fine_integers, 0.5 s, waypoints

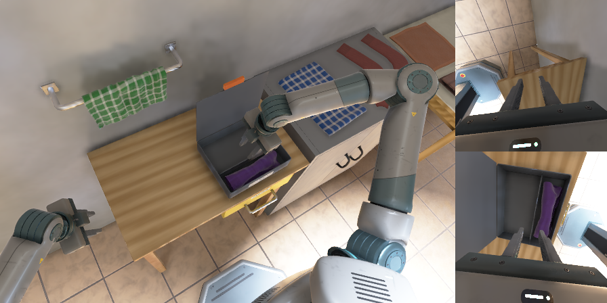R 528 -172 166, 14 8 -99, -99 -4 -14, 42. L 549 356 136, 20 -22 -96, 98 -4 21, 44. Base. Camera 200 199 1054, 35 -31 -89, -51 -85 9
52809,-17225,16552,-21612,20587,-646,4156,54918,35567,13585,20782,19449,-55,4379,0,0,0

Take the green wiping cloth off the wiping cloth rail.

63690,-7109,31989,-18884,17152,-4106,4156,64842,29060,29481,18457,16629,3909,4379,0,1,2
